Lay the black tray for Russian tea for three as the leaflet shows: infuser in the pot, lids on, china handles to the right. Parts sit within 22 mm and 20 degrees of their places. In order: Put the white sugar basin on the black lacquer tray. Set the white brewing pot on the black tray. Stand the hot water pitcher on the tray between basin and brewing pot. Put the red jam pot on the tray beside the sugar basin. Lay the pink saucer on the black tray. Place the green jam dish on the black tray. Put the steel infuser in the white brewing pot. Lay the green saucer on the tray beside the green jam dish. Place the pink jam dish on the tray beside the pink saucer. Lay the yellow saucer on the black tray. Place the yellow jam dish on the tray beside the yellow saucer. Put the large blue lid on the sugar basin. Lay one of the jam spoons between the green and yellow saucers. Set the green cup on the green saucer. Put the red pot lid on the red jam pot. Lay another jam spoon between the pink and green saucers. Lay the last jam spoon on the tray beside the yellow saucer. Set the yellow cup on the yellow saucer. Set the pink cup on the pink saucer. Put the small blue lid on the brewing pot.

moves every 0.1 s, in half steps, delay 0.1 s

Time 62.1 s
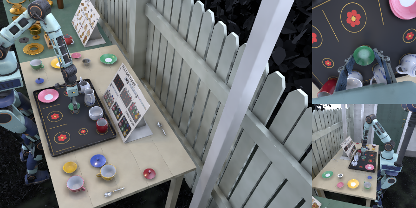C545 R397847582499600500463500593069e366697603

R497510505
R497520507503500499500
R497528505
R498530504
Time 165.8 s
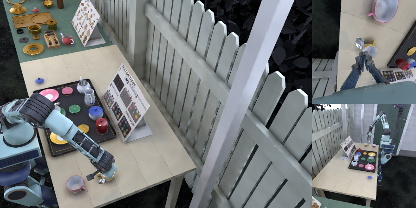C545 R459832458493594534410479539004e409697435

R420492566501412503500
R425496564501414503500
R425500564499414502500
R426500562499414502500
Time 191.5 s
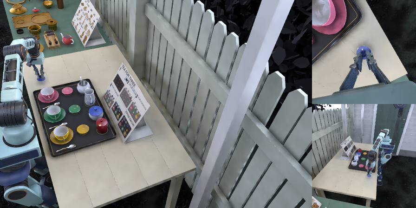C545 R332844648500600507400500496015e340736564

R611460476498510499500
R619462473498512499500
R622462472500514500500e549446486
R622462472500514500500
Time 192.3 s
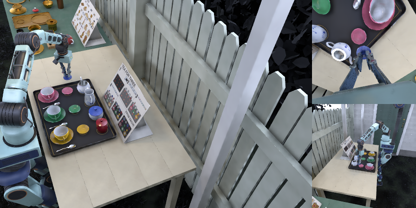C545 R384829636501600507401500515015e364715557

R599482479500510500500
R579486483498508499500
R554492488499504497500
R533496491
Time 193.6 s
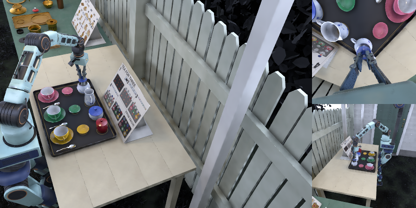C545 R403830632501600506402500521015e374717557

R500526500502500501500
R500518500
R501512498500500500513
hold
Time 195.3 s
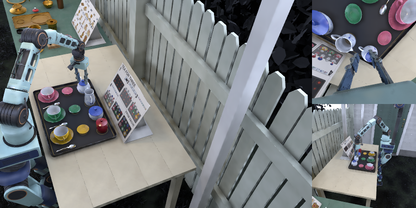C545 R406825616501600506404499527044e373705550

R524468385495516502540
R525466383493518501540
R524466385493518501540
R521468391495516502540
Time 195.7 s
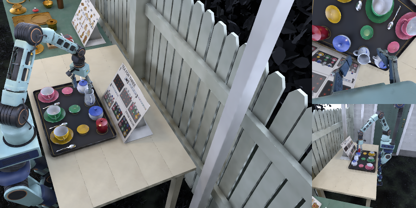C545 R412817588501600503408500540107e374688533

R523470396495514502531
R521474410495512502500
R516480430495508502500
R511486454496504500500
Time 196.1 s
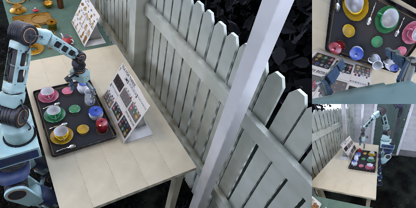C545 R416811568500600501412500548138e374680521

R506492474
R503498488497502501500
R502500496
hold
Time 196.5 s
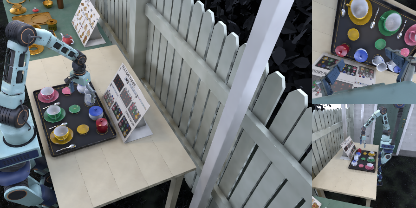C545 R417810565499600500413500549138e374679519

hold
hold
hold
hold
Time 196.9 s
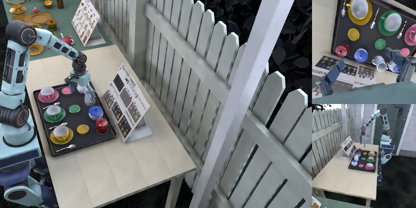C545 R417810565500600499413500549138e374679519

hold
hold
hold
hold
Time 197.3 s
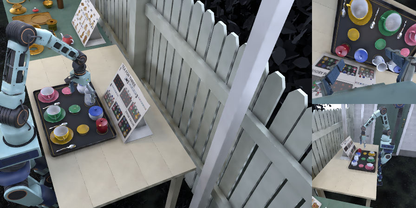C545 R417810565500600499413500549138e374679519

done
